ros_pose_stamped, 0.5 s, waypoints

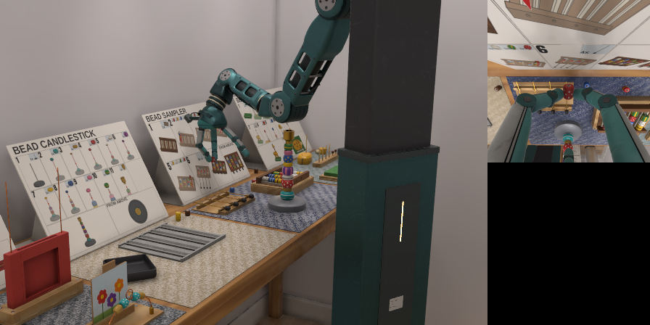R 499 135 125, -6 -3 -100, -1 -100 3, 83, tips 0 -18 152, 15 8 153, -100 58 134. Base. Camera -1206 1094 560, 83 -52 -23, -53 -85 1
pose: {position: {x: 0.4992, y: 0.1345, z: 0.1249}, orientation: {x: 0.999, y: -0.008, z: -0.028, w: 0.013}}
gripper: {position: 0.0833}
thumb: {thumb_x: 0.0000, thumb_y: -0.0180, thumb_z: 0.1525}
index: {index_x: 0.0145, index_y: 0.0084, index_z: 0.1533}
middle: {middle_x: -0.0997, middle_y: 0.0575, middle_z: 0.1337}
base: {forward: 0.0000, left: 0.0000, turn_left: 0.000}

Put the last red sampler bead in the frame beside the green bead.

pose: {position: {x: 0.5153, y: -0.0482, z: 0.0929}, orientation: {x: 0.999, y: -0.008, z: -0.028, w: 0.016}}
gripper: {position: 0.0685}
thumb: {thumb_x: 0.0000, thumb_y: -0.0151, thumb_z: 0.1515}
index: {index_x: 0.0091, index_y: 0.0047, index_z: 0.1505}
middle: {middle_x: -0.0998, middle_y: 0.0578, middle_z: 0.1335}
base: {forward: -0.0002, left: 0.0000, turn_left: 0.000}
